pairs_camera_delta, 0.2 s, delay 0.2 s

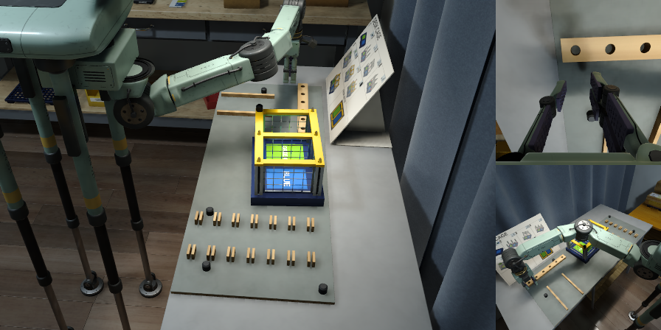R 151 -322 1809, 0 78 63, -12 62 -77, 35. Base. Camera 1767, 0 -78 -62

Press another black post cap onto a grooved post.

position x=+8 y=+13 z=+1 rotation rx=-0.3 ry=+9.8 rz=+7.9
